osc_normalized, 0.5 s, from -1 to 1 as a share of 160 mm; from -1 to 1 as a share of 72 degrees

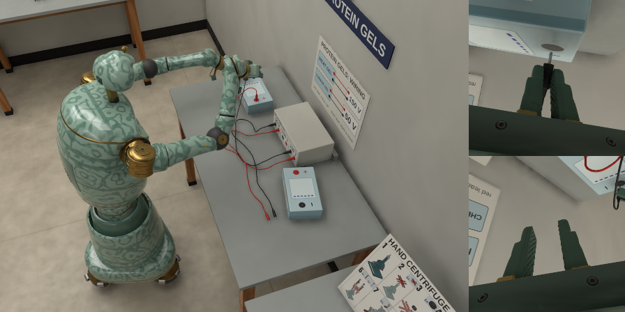R 735 -66 290, 70 21 -68, -55 76 -34, 27. L 825 171 102, 75 -40 -52, 47 88 0, 10. Base. Camera -131 -1267 1495, 34 55 -76, 84 -54 -1

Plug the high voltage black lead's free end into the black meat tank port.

[0.000, 0.000, 0.000, 0.000, 0.000, 0.000, 0.51, 0.004, 0.000, -0.025, -0.002, 0.003, 0.000, 1.00, 0.000, 0.000, 0.000]
